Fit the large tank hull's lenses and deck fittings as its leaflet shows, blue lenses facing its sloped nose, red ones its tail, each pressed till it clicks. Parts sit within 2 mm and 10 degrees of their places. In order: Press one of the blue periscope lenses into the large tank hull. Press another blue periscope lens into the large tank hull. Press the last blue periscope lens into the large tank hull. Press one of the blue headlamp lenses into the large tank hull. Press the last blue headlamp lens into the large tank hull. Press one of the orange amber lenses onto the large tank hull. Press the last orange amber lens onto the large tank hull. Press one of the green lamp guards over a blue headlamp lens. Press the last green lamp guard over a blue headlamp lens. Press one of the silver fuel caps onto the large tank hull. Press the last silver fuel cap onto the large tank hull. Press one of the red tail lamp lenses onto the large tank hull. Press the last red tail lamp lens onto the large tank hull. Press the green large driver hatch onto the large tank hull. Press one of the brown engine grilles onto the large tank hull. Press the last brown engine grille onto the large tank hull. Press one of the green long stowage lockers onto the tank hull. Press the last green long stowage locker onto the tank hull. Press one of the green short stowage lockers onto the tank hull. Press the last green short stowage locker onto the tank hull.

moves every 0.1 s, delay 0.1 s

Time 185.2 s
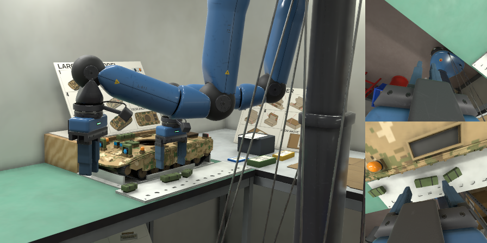C510 R494602617500600500574500567081e573535626 L450578510500600500530500595022e523536537

hold
hold
hold
R500500501500500500496
hold
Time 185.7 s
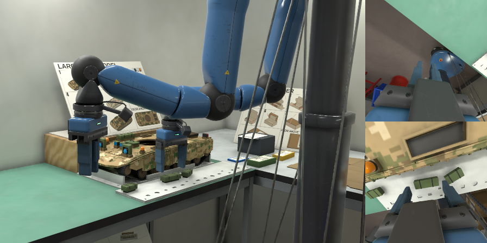C510 R495603617500600500574500568081e574536626 L450578510500600500530500595022e523536537

R499504500
R500512500
R501516500
R501515501
R500510500
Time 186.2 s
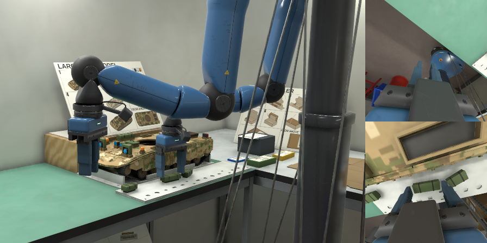C510 R495609618500600500574500568077e573535626 L450578510500600500530500595022e523536537

R500505500
R500502500
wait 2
R500500500500500500460
R500500500500500500460
R500500500500500500460
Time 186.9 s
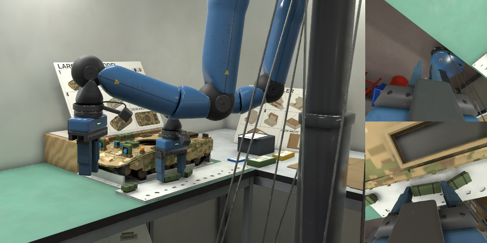C510 R494611618500600500574500568077e572535626 L450578510500600500530500595022e523536537

R500500500500500500460
R500497500500500500490
R500487500500500500490
R499476502500499500490
R495464511500498500500
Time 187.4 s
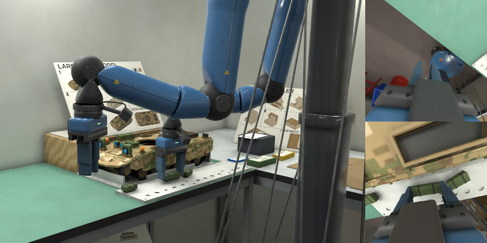C510 R494607618500600500574500568070e573535626 L450578510500600500530500595022e523536537

R490457521500497500500
R486456529500496499500
R484461533500495499500
R483470533501496500500
R485481530501497500500
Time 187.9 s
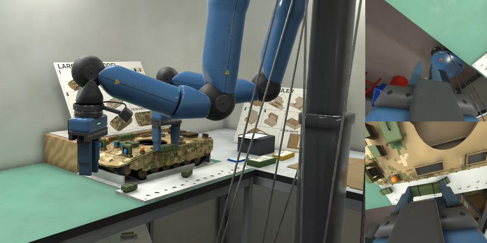C510 R488585632500600499568501573070e566534629 L450578510500600500530500595022e523536537

R490495520
R496506509500499500500
R499507503
hold
hold
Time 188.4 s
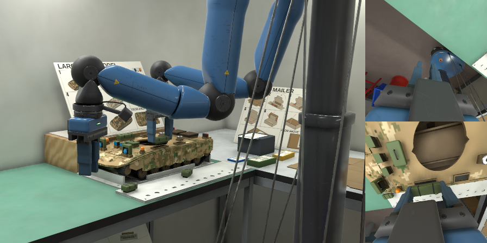C510 R484584639500600500567500575070e563533631 L450578510500600500530500595022e523536537

hold
R500503500
R500507500
R500508500
R500508500
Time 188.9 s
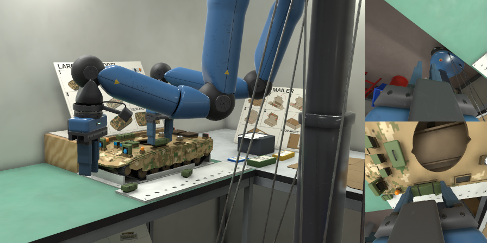C510 R484587639500600500567500575070e563533631 L450578510500600500530500595022e523536537

R500510500
R500512500
R500512500
hold
hold
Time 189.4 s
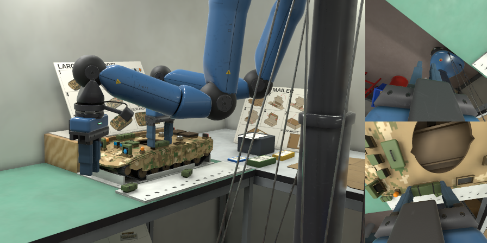C510 R484588639500600500567500575070e563533631 L451577510499600500530500595022e524536537

R500508500
R500505500
R500502500
R500499500
hold
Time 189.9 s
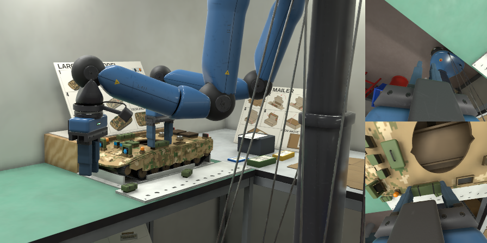C510 R484588639500600500567500575070e563533631 L450578510500600500530500595022e523537537

R500498500
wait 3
R500500500
R500501500500500500511
R500502500
hold
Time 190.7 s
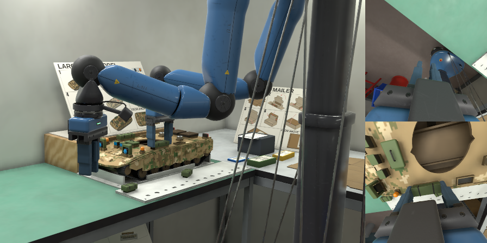C510 R484588639500600500567500575071e563533631 L450578510500600500530500595022e523536537

hold
hold
hold
R501487500
R499476497
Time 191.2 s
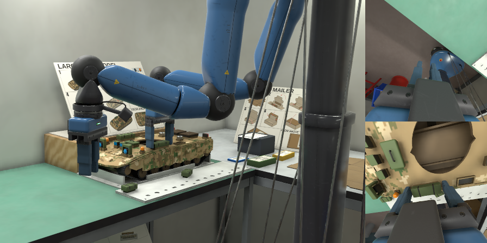C510 R484588639500600500567500575081e563533631 L450578510500600500530500595022e523536537

R494478484
R488487469500499500476
R484500457
R481511450500499500500
R480517448500498500500
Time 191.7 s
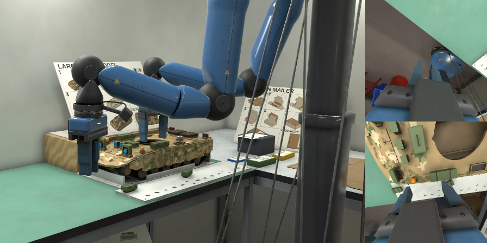C510 R478582624500600500566500575071e559532628 L450578510500600500530500595022e523536537

R481520449500498500500
R481522450499498500500
R481524451499498500500
R484526458
R488526466500499501500
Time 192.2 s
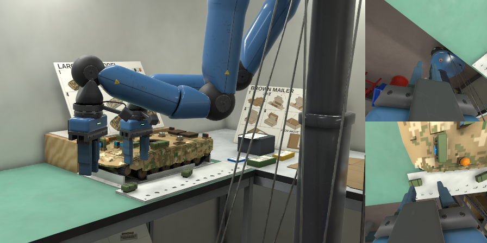C510 R467596594501600501563499578057e542523615 L450578510500600500530500595022e523536537

R492522479
R496516490
R499509497
hold
hold
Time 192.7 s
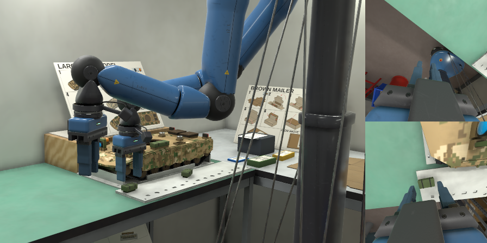C510 R464603588500600501563500578057e536519611 L450578510500600500530500595022e523536537

hold
R500509500499499500500
R500517501
R499517501
R499513500
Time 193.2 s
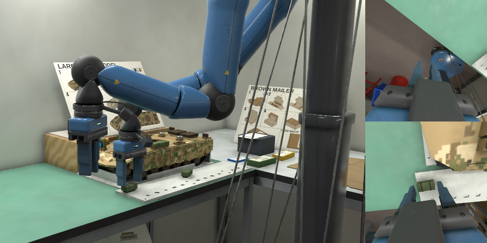C510 R464608588500600500562500578057e535518611 L450578510500600500530500595022e523536537

R500508500
R500503500500500500460
R501501500500500500460
R500500500500500500460
R500499500500500500460
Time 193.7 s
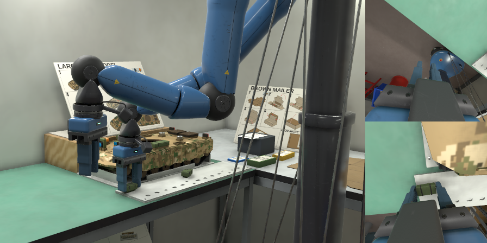C510 R464611588500600500562500578046e531515610 L450578510500600500530500595022e523536537

R500497500500500500490
R500488501500500500490
R501476502500500500490
R501462508
R501453516
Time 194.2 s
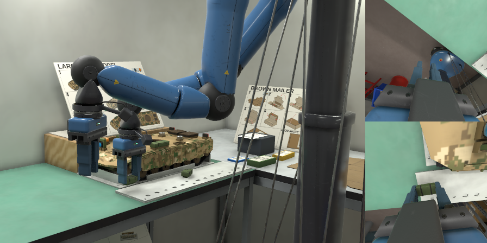C510 R464601590500600500562501579046e538521613 L450578510500600500530500595022e523536537

R501454528
R502460538501501499500
R502469546
R501478552500501500500
R502485555500502500500
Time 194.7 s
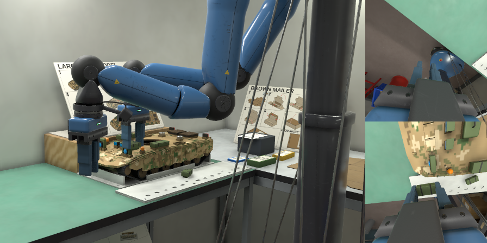C510 R465582608500600500563500578046e544525620 L450578510500600500530500595022e523536537

R502491556
R502495556
R502497557501501500500
R502498557
R502499557501501500500
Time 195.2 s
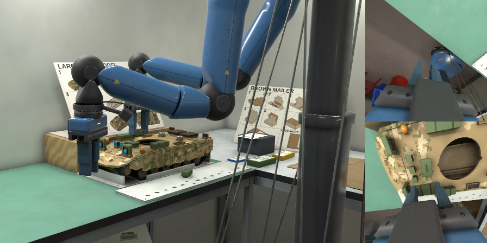C510 R466578640500600500564501576046e546526631 L450578510500600500530500595022e523536537

R502500556500502500500
R502500556
R502502556501501500500
R502504554
R502507549
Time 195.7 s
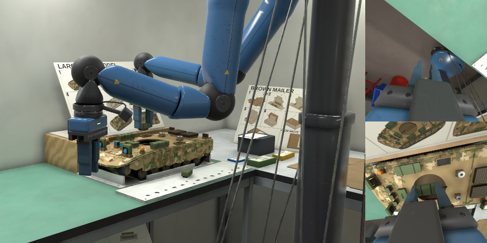C510 R467579674500600500566500575046e542522646 L450578510500600500530500595022e523536537

R501510540
R501511526
R501510513
R500506504
R500501500500501500500
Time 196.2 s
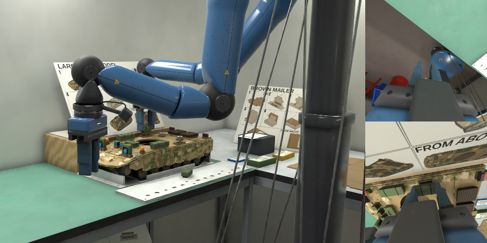C510 R468584687500600500566500575046e539519652 L450578510500600500530500595022e523536537

hold
R500500500500500500500
hold
R500503500
R500506499
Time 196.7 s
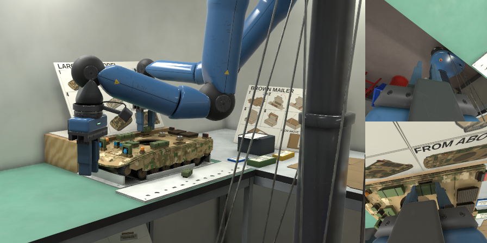C510 R468585687500600500567500575046e539519652 L450578510500600500530500595022e523536537

R500508499
R500508499
R500510500
R500512500
R500511500
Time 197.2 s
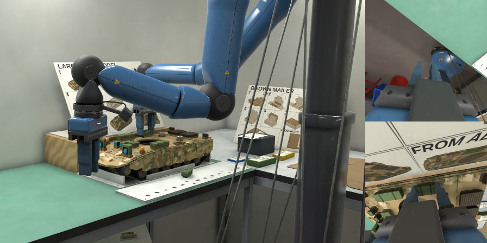C510 R468588687500600500567500575046e539518652 L450578510500600500530500595022e523536537

hold
hold
hold
hold
hold
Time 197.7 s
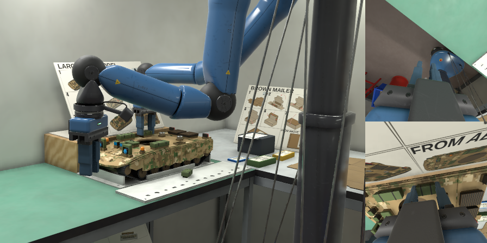C510 R468588687500600500567500575046e538518653 L450578510499600500530500595022e523536537

R500508500
R500505500
R500502500
R500499500
hold
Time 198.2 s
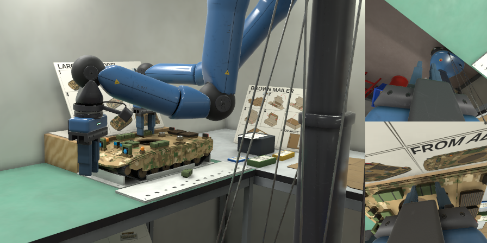C510 R468588687500600500567500575046e539519652 L450578510500600500530500595022e523537537

hold
hold
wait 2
R500500500
R500502500500500500511
hold
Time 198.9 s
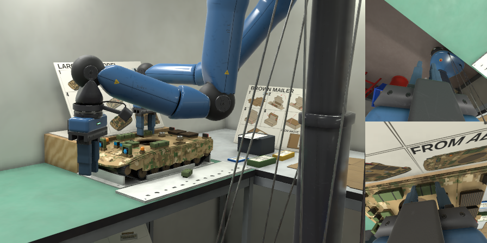C510 R468588687500600500567500575046e539518652 L450578510500600500530500595022e523536537

hold
hold
hold
hold
hold
